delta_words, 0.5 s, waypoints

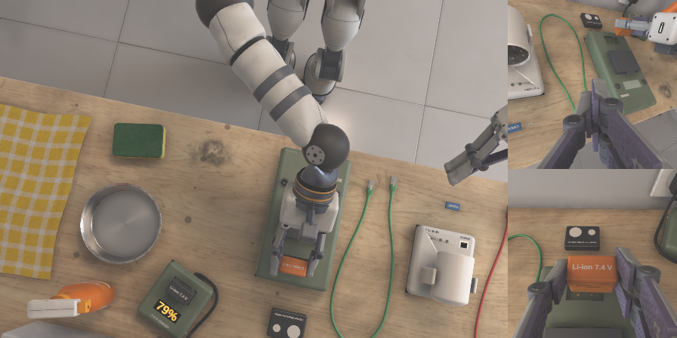R 68 879 -36, -16 65 -75, -98 -1 21, 46. L 329 813 110, -65 60 -47, -75 -44 49, 0. Camera 990, 0 99 14, 100 0 0

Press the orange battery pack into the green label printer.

R right 7 down 3 near 7 tipaway 0 close 10 L right 0 tipaway 0 open 1
